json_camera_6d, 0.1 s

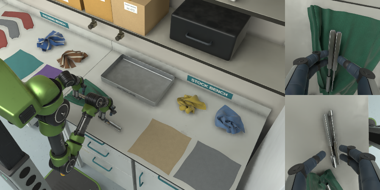R -206 128 1673, 1 63 77, -65 59 -48, 30, tips 0 -24 146, 12 23 147, -12 23 147. L -400 2 1820, 1 64 77, 49 -67 55, 19, tips 0 19 145, 12 -17 147, -12 -17 146. Base. Camera 1437, -1 -64 -77
{"right": {"position": [-0.206, 0.128, 1.673], "rotation": [0.759, 0.501, -0.416, -0.651, 0.590, -0.478], "gripper": 0.030, "thumb": [0.000, -0.024, 0.146], "index": [0.012, 0.023, 0.147], "middle": [-0.012, 0.023, 0.147]}, "left": {"position": [-0.400, 0.002, 1.820], "rotation": [-0.871, -0.372, 0.321, 0.491, -0.674, 0.551], "gripper": 0.019, "thumb": [0.000, 0.019, 0.145], "index": [0.012, -0.017, 0.147], "middle": [-0.012, -0.017, 0.146]}, "base": [0.000, 0.000, 0.000]}

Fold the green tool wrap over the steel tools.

{"right": {"position": [-0.206, 0.128, 1.673], "rotation": [0.759, 0.501, -0.416, -0.651, 0.590, -0.478], "gripper": 0.030, "thumb": [0.000, -0.024, 0.146], "index": [0.012, 0.023, 0.147], "middle": [-0.012, 0.023, 0.147]}, "left": {"position": [-0.401, 0.002, 1.823], "rotation": [-0.851, -0.397, 0.343, 0.525, -0.659, 0.538], "gripper": 0.004, "thumb": [0.000, -0.002, 0.135], "index": [0.012, 0.000, 0.140], "middle": [-0.012, 0.000, 0.139]}, "base": [0.000, 0.000, 0.000]}
